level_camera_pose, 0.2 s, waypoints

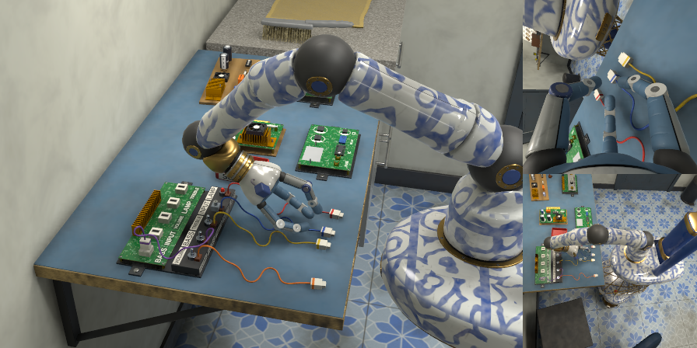R 95 792 1020, 81 54 -22, -52 84 14, 28, tips 0 -22 147, 19 11 147, -19 11 146. Base. Camera 830, 0 56 83, 100 -1 0
R524698505581554478448584514028t500500500i500500500m500500500 B500500500

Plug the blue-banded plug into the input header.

R529699504580554475448584516028
